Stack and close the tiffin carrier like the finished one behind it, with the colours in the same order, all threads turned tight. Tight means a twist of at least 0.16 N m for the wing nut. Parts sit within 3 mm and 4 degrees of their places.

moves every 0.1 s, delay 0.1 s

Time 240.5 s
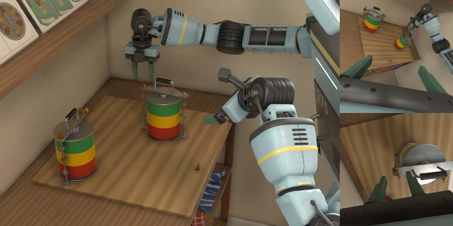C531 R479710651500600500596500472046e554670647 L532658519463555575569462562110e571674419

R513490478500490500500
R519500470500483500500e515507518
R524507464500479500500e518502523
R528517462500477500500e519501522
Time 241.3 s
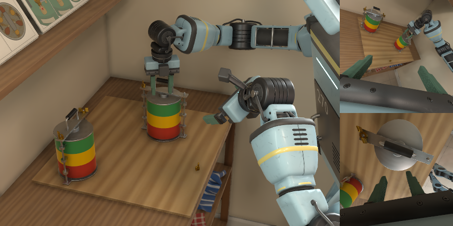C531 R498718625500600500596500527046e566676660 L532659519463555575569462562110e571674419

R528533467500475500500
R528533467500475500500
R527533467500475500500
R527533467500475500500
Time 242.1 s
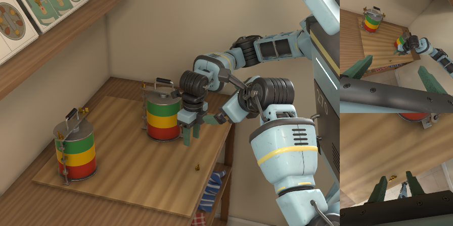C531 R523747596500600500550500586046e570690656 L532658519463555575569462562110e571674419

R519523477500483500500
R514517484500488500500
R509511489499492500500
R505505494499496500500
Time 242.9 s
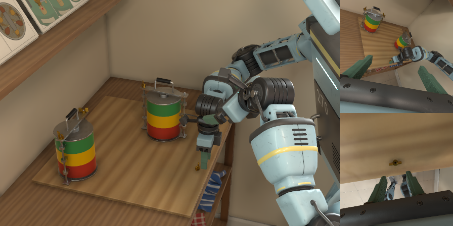C531 R532756586500600499527501596046e571695653 L532658519463555575569462562110e571674419

R488507506501502500500
R486509507501503500500
R487511506500503500500
R492513503
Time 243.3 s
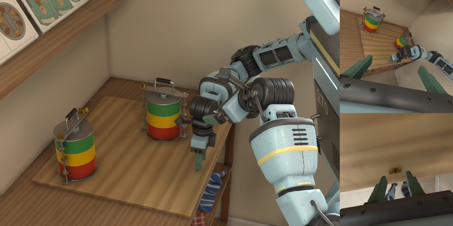C531 R526760589500600500530500595046e570695651 L531658519463555575569462562110e571674419

R497514501
R499512500
R500508500
R500504500
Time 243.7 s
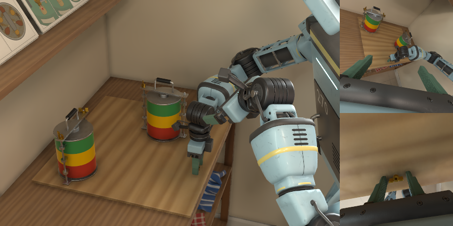C531 R525765589499600500531500595046e570697650 L532658519462554575569462562110e571674419

hold
hold
hold
R500505501501500500460
R500505501501500500460
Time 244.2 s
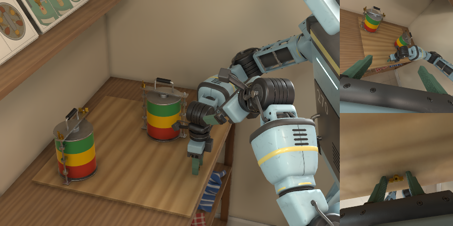C531 R525765589500600500531500595043e570697650 L532658519463555575569462562110e571674419

R501505501501500499460
R501505501500500499469
R501503501
R501493502501500500500
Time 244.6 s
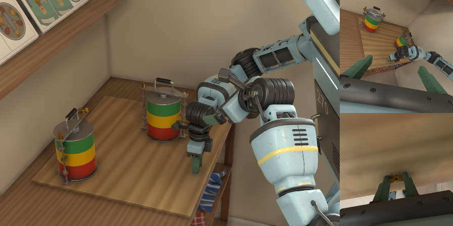C531 R525765588500600499531501595032e570697650 L532659519463555575569462562110e571674419

R500482502501498500500
R495474502500486500500
R493474503500472499500
R490473505500462499500
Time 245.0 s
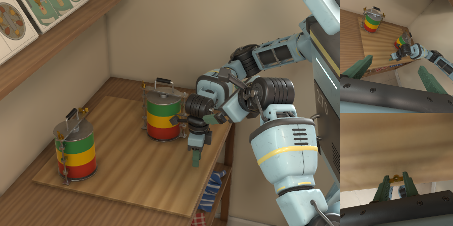C531 R524755590500600500510500600032e568692652 L532658519462554575569462562110e571674419

R489471506500457499500
R488470507500454499500
R488471507500454500500
R488471508501454500500
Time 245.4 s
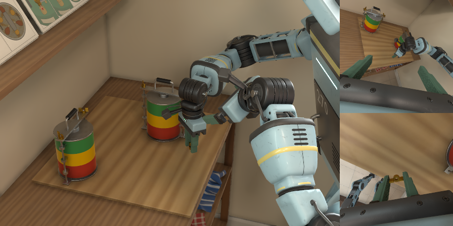C531 R518743593500600500445500584032e564683654 L532658519463554575569462562110e571674419

R489471510501453499500
R489472513500453499500e496477507
R490474515500454499500
R491475517500454500500
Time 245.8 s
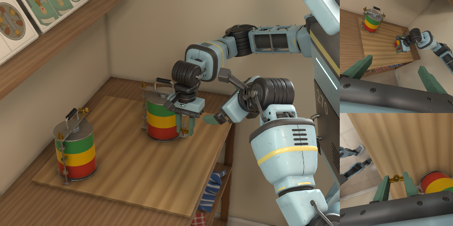C531 R514730598501600500404501528032e563674657 L532658519463554575569462562110e571674419

R492476520500453500500
R493478523500453499500
R495481526501454499500
R497484528501454500500
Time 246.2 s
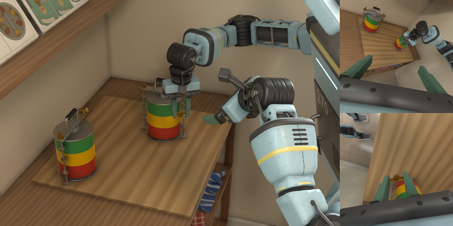C531 R510721608501600500408501460032e565668661 L532658519463554575569462562110e571674419

R498486529500453500500
R499490531500453499500
R500493532501453499500
R502495532501454500500
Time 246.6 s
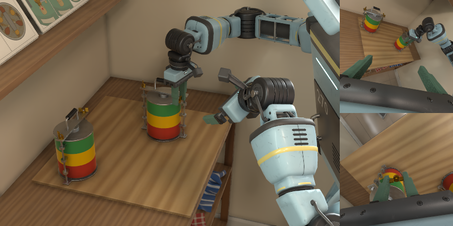C531 R510716621501600501456501410032e571664667 L532658519463554575569462562110e571674419

R503497530500456500500
R503498527500461499500
R502500522501468499500
R502500516501476500500
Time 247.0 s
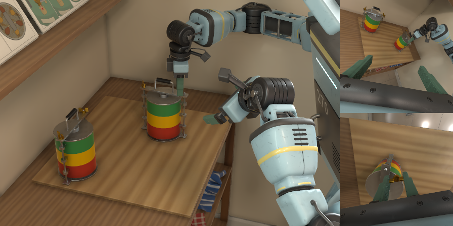C531 R511715633501600501513500401032e577662672 L532658520463554575569462562110e571674419

R502500511500484500500
R501500506500491500500
hold
hold
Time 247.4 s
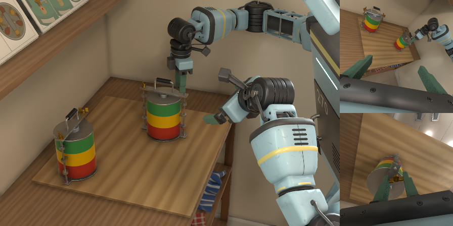C531 R511715636500600501529501404032e578662673 L532658519463555575569462562110e571674419

hold
R504501500500499500500
R508502501499498500500
R509503502
